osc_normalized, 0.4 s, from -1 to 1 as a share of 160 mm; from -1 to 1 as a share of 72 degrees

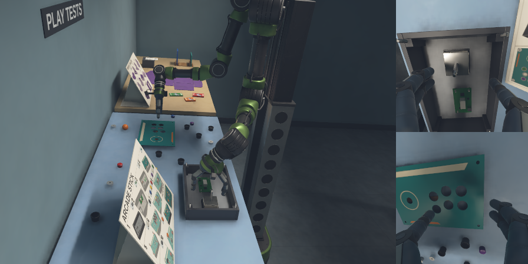R 485 -196 87, 0 17 -98, 0 -98 -17, 102, tips 0 -60 145, 12 59 147, -12 59 147. L 268 493 83, 1 -1 -100, 99 -14 1, 101, tips 0 60 146, 12 -59 147, -12 -59 146. Base. Camera 448 1431 820, -11 -88 -46, -99 8 8

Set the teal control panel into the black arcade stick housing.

[0.000, 0.000, 0.000, 0.000, 0.000, 0.000, -0.61, 0.000, 0.000, 0.000, 0.000, 0.000, 0.000, 0.000, 0.000, 0.000, 0.177, -0.378, 0.101, -0.019, -0.014, -0.222, -0.61, 0.000, 0.000, 0.000, 0.000, 0.000, 0.000, 0.000, 0.000, 0.000, 0.000, 0.000, 0.000]
